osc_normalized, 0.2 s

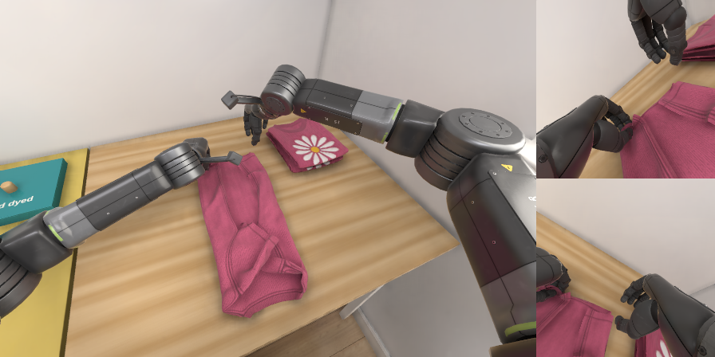R 692 -80 81, 5 10 -99, 99 14 6, 28, tips 15 27 124, 21 67 125, 4 72 125, -13 71 122, -28 73 110. L 661 57 17, 30 -3 -95, -95 1 -30, 0, tips 17 -44 122, 22 -59 126, 4 -56 125, -13 -51 122, -27 -53 109. Base. Camera 164 -16 479, 67 -14 -73, -18 -98 3

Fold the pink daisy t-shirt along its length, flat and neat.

[-0.008, 0.028, -0.069, -0.038, 0.034, 0.011, 0.42, 0.000, -0.011, 0.000, 0.000, 0.007, 0.004, 0.000, 0.000, 0.000, 0.000, 0.000, 0.000, 0.000, 0.000, 0.000, 0.000, 0.000, 0.000, 0.000, 0.000, 0.000, 1.00, 0.000, 0.000, 0.000, 0.000, 0.000, 0.000, 0.000, 0.000, 0.000, 0.000, 0.000, 0.000, 0.000, 0.000, 0.000, 0.000, 0.000, 0.000]
